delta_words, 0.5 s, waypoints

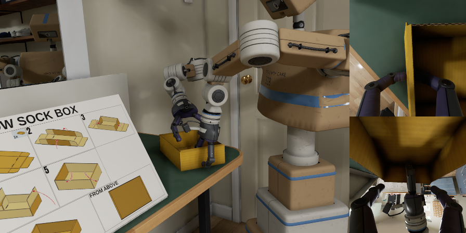R 52 285 1013, 26 59 -76, 95 0 32, 102, tips 0 -60 147, 0 59 147. L 68 373 959, -19 98 2, -31 -8 95, 4, tips 0 12 130, 0 -8 129. Base. Camera 379, -1 21 98, 100 6 0

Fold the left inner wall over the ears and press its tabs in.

R right 15 down 12 near 47 tipnear 12 tipright 4 close 16t500501500i500499500 L right 0 close 3t500497499i500502499 B500500500
